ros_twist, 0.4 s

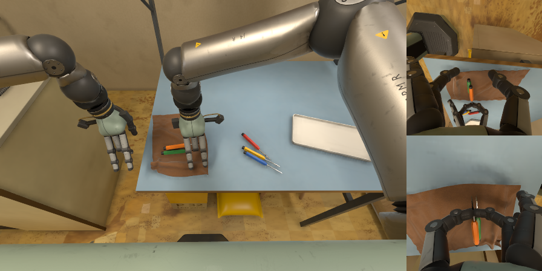R 467 24 34, -8 -7 -99, -99 -11 9, 0, tips 0 -9 129, 23 82 143, 0 5 131, -23 86 142. L 459 232 71, 0 -18 -98, 100 2 0, 54, tips 0 36 145, 23 -101 131, 0 -36 147, -23 -102 129. Base. Camera 127 1 576, 57 -1 -82, -1 -100 0

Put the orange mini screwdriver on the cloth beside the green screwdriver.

right_twist: {linear: {x: 0.009, y: 0.021, z: -0.022}, angular: {x: 0.00, y: 0.00, z: 0.00}}
right_gripper: {position: 0.000}
right_thumb: {thumb_x: 0.000, thumb_y: 0.000, thumb_z: 0.000}
right_index: {index_x: 0.000, index_y: 0.000, index_z: 0.000}
right_middle: {middle_x: 0.000, middle_y: 0.000, middle_z: 0.000}
right_ring: {ring_x: 0.000, ring_y: 0.000, ring_z: 0.000}
left_twist: {linear: {x: 0.000, y: 0.000, z: 0.000}, angular: {x: 0.00, y: 0.00, z: 0.00}}
left_gripper: {position: 0.054}
left_thumb: {thumb_x: 0.000, thumb_y: 0.000, thumb_z: 0.000}
left_index: {index_x: 0.000, index_y: 0.000, index_z: 0.000}
left_middle: {middle_x: 0.000, middle_y: 0.000, middle_z: 0.000}
left_ring: {ring_x: 0.000, ring_y: 0.000, ring_z: 0.000}
cmd_vel: {linear: {x: 0.000, y: 0.000}, angular: {z: 0.000}}
